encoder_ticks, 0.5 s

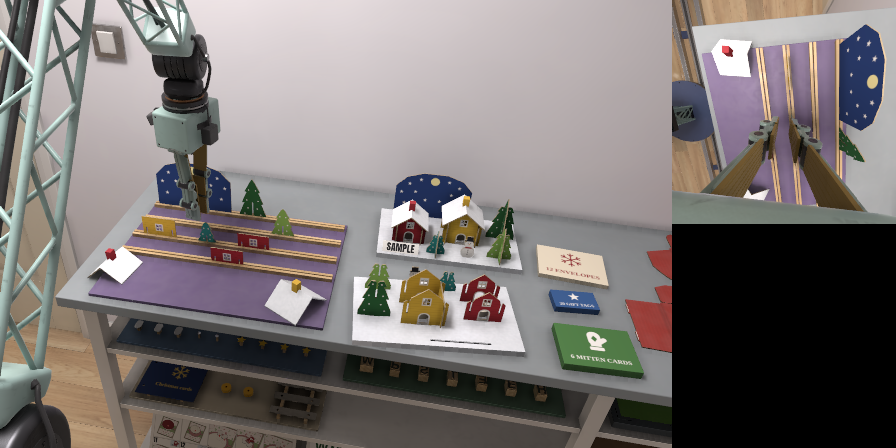R joints -5 34 105 -1 41 -72, 770 63 129, 0 -1 -100, 98 -20 0, 22. Torso joints 56. Camera -255 -398 857, 81 12 -57, 18 -98 5
1989,2439,3242,2034,2514,1228,22,56

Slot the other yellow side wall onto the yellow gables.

1907,2471,3199,2042,2522,1155,22,56
